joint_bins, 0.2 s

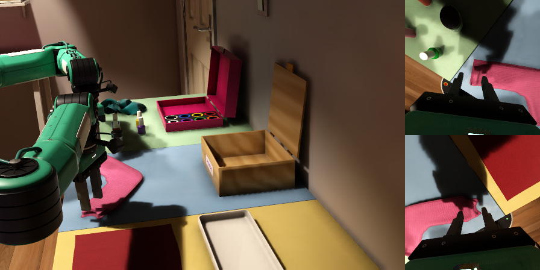R joints 86 46 -85 131 -93 89 -68, 424 -147 820, 4 6 -100, -45 -89 -7, 44. L joints 85 53 -83 133 89 -94 108, 415 201 826, 0 1 -100, 48 -88 0, 44. Torso joints 469. Base. Camera 512 -1190 1312, 15 93 -33, 98 -17 -4

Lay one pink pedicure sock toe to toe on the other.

124 128 125 127 122 126 127 102 133 130 134 128 137 126 128 101 128 128 128 128
